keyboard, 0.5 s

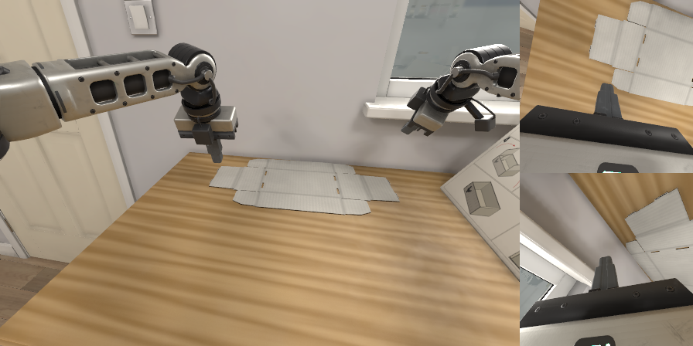R 363 194 578, 2 73 69, -56 58 -59, 0. L -97 236 505, 6 93 36, 99 -2 -13, 0. Base. Camera 1143, 0 48 88, 100 0 0

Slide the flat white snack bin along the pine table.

R> a50 f104 w60 i4 q15 l20 L> d12 f69 w18 k3 e1
